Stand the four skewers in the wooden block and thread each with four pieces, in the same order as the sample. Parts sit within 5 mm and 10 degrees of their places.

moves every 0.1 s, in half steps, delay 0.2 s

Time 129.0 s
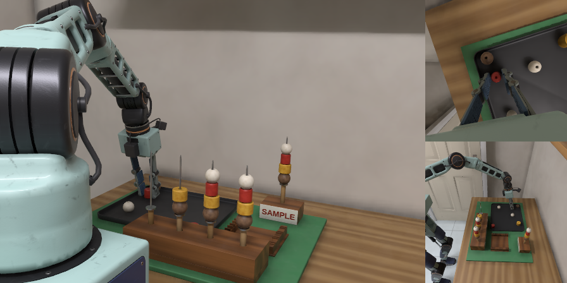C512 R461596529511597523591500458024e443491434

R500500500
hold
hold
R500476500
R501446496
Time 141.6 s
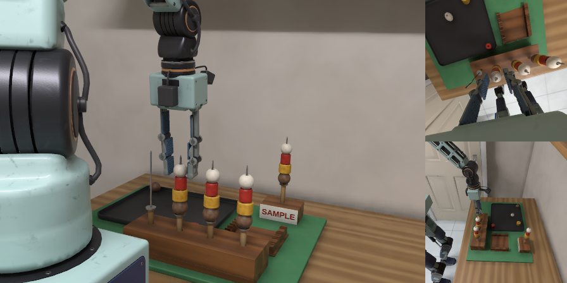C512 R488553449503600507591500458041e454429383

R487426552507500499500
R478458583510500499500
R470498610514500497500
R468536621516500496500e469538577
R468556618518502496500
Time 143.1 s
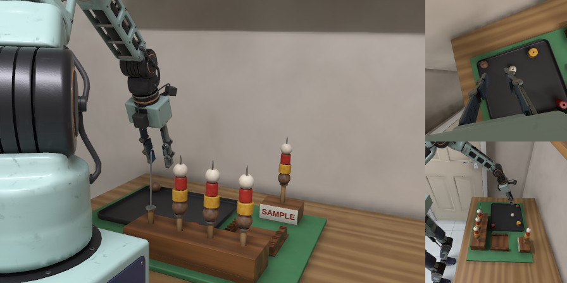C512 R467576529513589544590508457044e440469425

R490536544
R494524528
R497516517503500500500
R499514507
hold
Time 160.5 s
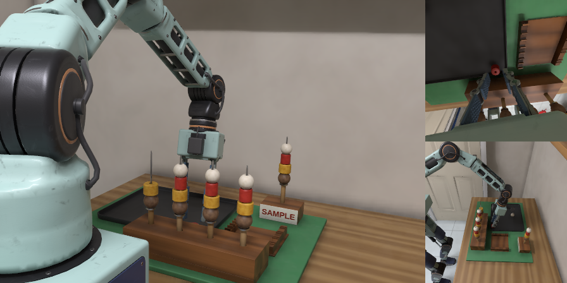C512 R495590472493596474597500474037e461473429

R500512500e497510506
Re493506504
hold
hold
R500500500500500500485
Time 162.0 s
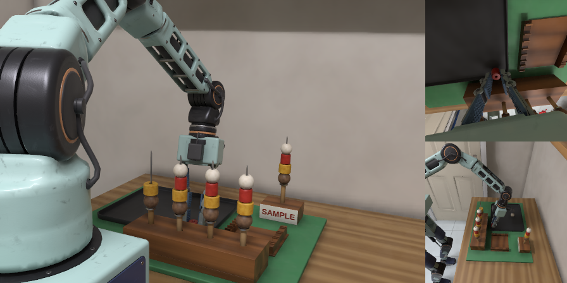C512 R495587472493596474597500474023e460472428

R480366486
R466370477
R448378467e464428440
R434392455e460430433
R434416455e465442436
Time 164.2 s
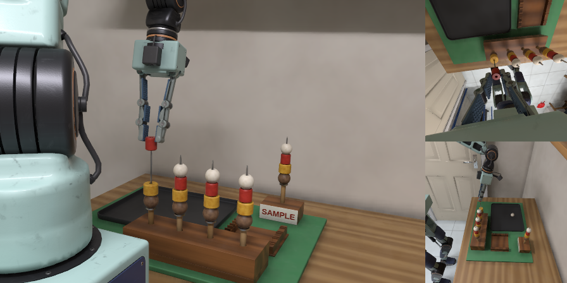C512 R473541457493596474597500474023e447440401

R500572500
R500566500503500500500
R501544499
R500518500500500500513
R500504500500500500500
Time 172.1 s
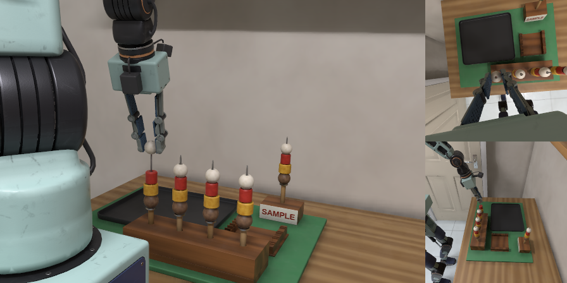C512 R473548455508595532597500475027e449424370

R501528499
R500512500500500500514
hold
hold
R500500500
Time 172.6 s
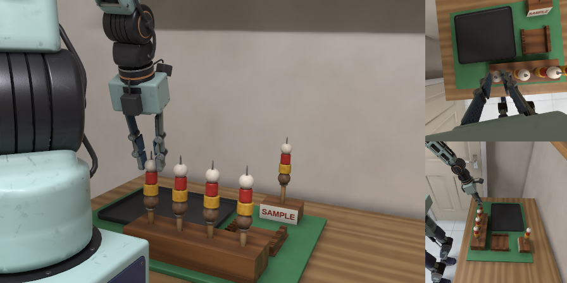C512 R473554455508595532597500475036e448426374

hold
hold
R497482497499500501500
R494460491494500503500
R489436477487500504500
R483422466482500504500
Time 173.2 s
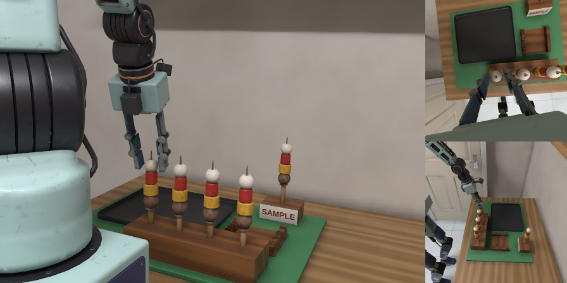C512 R472552455508595531597500475041e449425371

R485430462482500504500
R486448466484500504500
R489466477490500501500
R493478484494500500500
R496486490
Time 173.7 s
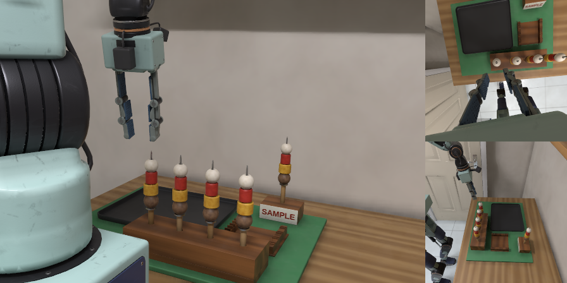C512 R468535446504598518597501475041e456422358

R497492494
hold
hold
hold
hold
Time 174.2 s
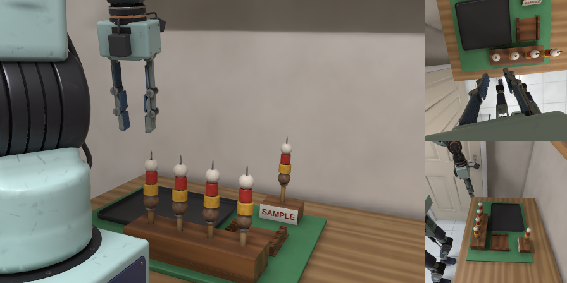C512 R468532444504599516597500475041e458422356

hold
hold
hold
hold
hold
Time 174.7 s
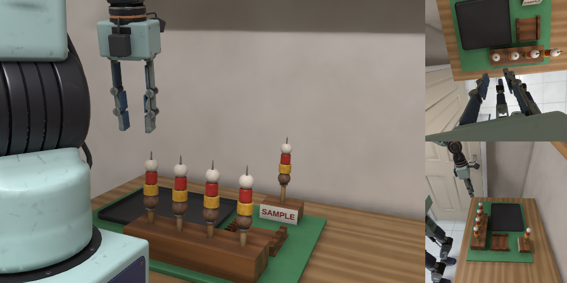C512 R468532444504599516597500475041e458422356

hold
hold
hold
hold
hold
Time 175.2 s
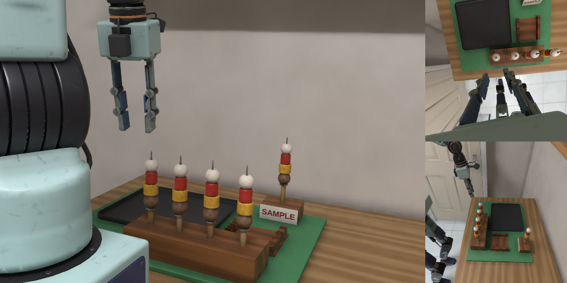C512 R468532444504599516597500475041e458422356

done
